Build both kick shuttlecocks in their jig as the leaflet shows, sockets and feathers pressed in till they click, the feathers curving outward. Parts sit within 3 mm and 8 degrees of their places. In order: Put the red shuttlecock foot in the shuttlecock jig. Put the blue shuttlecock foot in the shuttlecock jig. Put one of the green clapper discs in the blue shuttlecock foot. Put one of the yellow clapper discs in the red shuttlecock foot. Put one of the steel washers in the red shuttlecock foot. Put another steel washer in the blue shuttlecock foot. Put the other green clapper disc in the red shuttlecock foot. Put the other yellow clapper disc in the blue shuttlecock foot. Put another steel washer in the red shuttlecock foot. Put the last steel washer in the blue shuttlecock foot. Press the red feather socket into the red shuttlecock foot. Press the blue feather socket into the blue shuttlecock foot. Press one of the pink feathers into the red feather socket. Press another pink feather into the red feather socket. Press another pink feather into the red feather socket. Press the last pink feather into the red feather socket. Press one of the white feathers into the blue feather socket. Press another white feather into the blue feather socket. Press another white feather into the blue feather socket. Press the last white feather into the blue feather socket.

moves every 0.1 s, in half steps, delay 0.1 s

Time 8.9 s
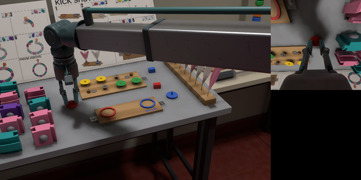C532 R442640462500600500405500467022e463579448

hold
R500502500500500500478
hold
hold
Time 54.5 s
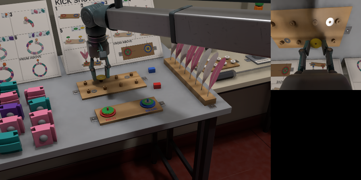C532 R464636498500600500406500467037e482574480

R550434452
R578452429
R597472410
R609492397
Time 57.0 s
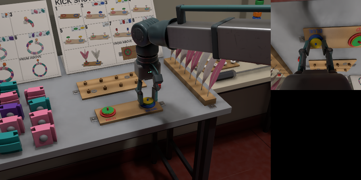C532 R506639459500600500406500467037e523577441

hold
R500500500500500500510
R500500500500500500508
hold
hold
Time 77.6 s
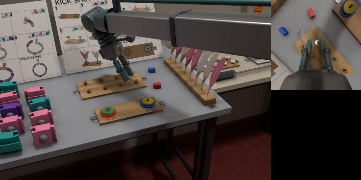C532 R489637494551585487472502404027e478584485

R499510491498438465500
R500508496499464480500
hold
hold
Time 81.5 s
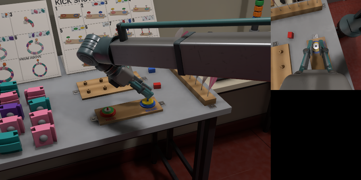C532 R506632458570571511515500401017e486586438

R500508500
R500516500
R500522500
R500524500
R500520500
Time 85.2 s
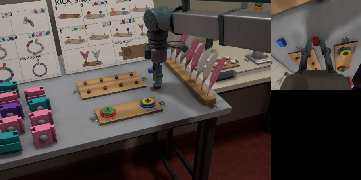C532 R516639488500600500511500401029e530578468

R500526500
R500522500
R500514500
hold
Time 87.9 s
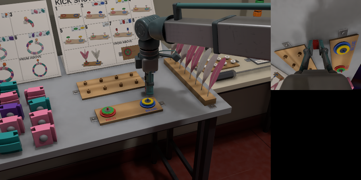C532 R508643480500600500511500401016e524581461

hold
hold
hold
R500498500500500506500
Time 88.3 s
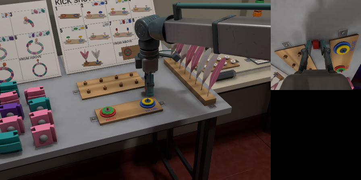C532 R508643480500600500511500401027e524581461

R502494501499500515500
R504492501497500531500
R506492502495500549500
R508494501494500557500
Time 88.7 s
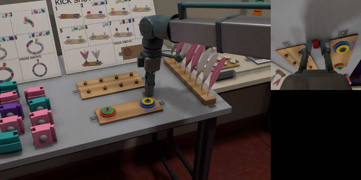C532 R508642480487599498511500401027e531581462

R506498502494500551500
R504502501497500537500
hold
hold
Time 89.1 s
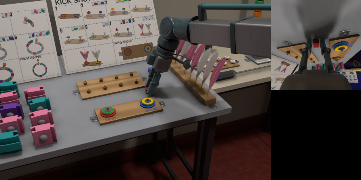C532 R509642480464593496511500401027e543583462

hold
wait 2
R500500500500500500472
hold
hold
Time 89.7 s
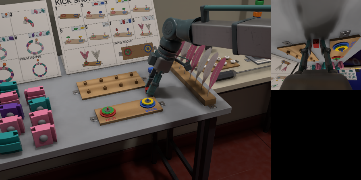C532 R509642480463593496511500401027e544584462

hold
hold
hold
hold
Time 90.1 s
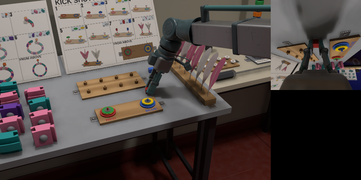C532 R509642480463593496511500401016e544584462

hold
R500496500
R500490500
R497480497500494496500
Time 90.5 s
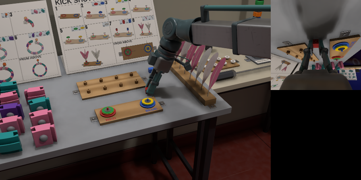C532 R509642480463593496511500401016e544584462

R493472489502486488500
R481470476508468473500
R469474458515446454500
R454480445526424437500
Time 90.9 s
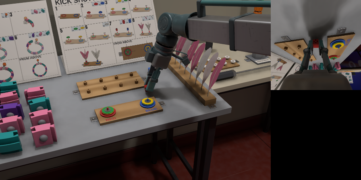C532 R507638477474596495525501403016e536578460

R445484435536410426500
R440484433547404426500
R436484431558402430500
R433484433570400438500
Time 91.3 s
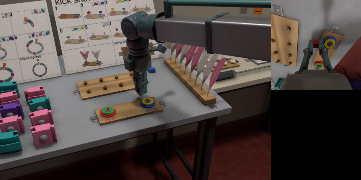C532 R498635467512598514570502428016e510575442

R431486432577400448500
R430488431583400460500
R426490430587400473500
R425490432588400486500
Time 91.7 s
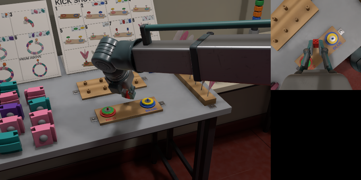C532 R489634458517581556595501469016e500581417

R425492432589402497500
R436496438573416504500
R450502450553436507500
R468504465532458506500
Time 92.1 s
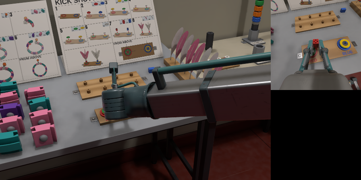C532 R477632447479544587597500523016e510598388

hold
R494504493507490503500
hold
hold
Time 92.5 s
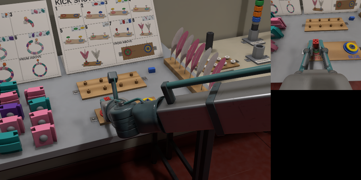C532 R475633445470537588595500532016e513602385

hold
R500504500
R500508500
R500514500
R500518500
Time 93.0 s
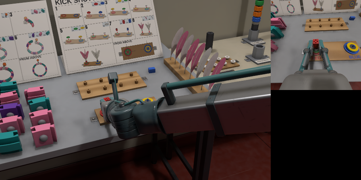C532 R475634445470537588595500532016e513603385

R500520500
R500522500
R500520500
R500520500
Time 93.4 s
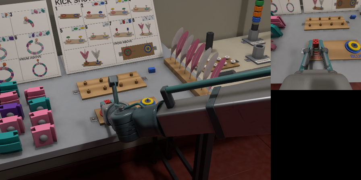C532 R475636445470536588595500533016e513605385

R500518500
R500514500
R500504500
R500500500
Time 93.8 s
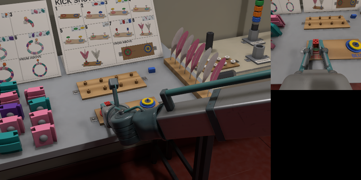C532 R475637445470536588595500533016e513606385

hold
hold
hold
R500500500498500499515
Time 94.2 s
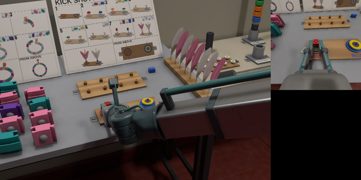C532 R475637445470537588595500532016e513606385

hold
hold
R500500500500500500500
hold
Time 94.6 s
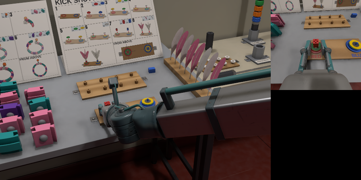C532 R475637445470538588595500533031e513605385

hold
R500492500
R500480500
R503462503500502500500
R505446510500506500500
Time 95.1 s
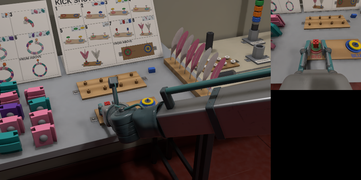C532 R475636445470538588595500533031e513605385

R516444532498520499500
R530456562496540499500
R545474596494560500500
R558492620492578499500
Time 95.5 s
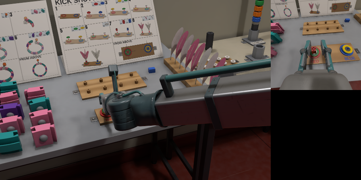C532 R478628450481539590598500520031e508596391

R566502633491586501497
R569508637491592501500
R570512639491594501500
R570514639490594503500
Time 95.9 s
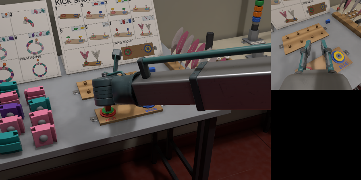C532 R487627468517543589598501481030e498595406

R568516638492594504500
R568518638492594505500
R567520636493594506500
R564520637493594506500
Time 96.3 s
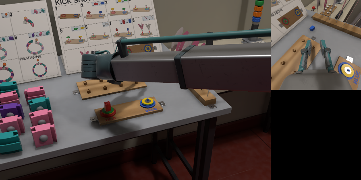C532 R499630493560548564572500431028e483596447

R561524627495588507500
R554526614496578505500
R541528586498560506500
R525524554499538504500
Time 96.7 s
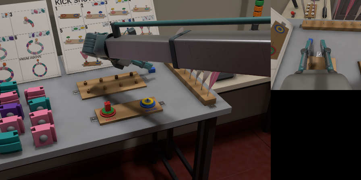C532 R508634513580552528533500406028e480599483

R513520528499520502500
hold
hold
hold
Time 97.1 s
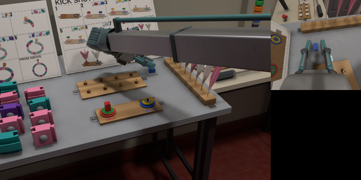C532 R511637518583553518521500402028e480601490

hold
R500504500
R500510500
R498520499
R498526499
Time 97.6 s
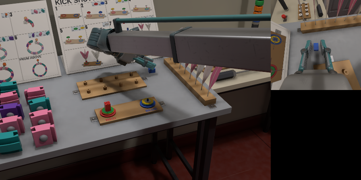C532 R511638518583553518521500402028e480601490

R498526499
R500522500500500500472
R500514500
hold
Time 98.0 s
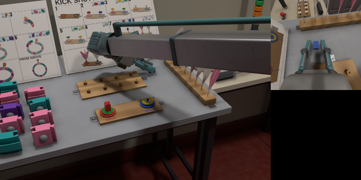C532 R510641518583553518521500402028e480605490

hold
hold
hold
hold
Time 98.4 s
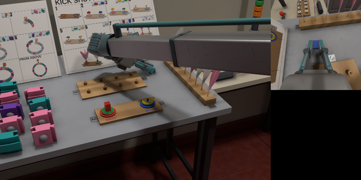C532 R511642518583553518521500402016e480606490

R500494500
R499486497499500502500
R500474483498498512500
R499466461493498530500
